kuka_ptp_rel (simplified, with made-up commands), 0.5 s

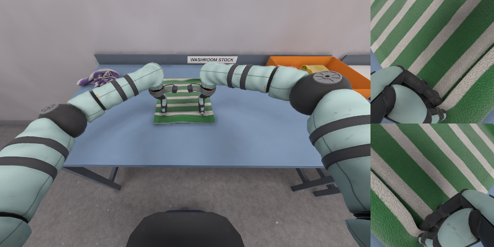R joints 101 36 -93 66 120 -83 73, 600 -80 830, -51 -1 -86, 86 2 -51, 1, tips 13 31 104, 18 44 105, 3 45 106. L joints 83 36 -60 70 104 -107 84, 594 103 829, -50 -1 -86, -86 -2 51, 2, tips 13 -31 104, 18 -45 105, 3 -46 105. Torso joints 171. Base. Head 0 40. Camera 192 0 1278, 60 0 -80, 0 -100 0

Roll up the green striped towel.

R: PTP_REL {A1 1.13, A2 3.41, A3 -1.47, A4 8.52, A5 -9.85, A6 6.37, A7 5.79}
R: GRIP(43.5)
R: SET_thumb({thumb_x 0.1, thumb_y -10.2, thumb_z 0.6})
R: SET_index({index_x -0.9, index_y 9.5, index_z -0.9})
R: SET_middle({middle_x -0.1, middle_y 5.2, middle_z -2.6})
L: PTP_REL {A1 -1.54, A2 2.94, A3 0.20, A4 8.05, A5 -7.55, A6 4.25, A7 2.91}
L: GRIP(42.9)
L: SET_thumb({thumb_x -0.6, thumb_y 10.0, thumb_z 0.0})
L: SET_index({index_x -0.9, index_y -8.5, index_z -0.7})
L: SET_middle({middle_x 0.3, middle_y -6.2, middle_z -1.4})
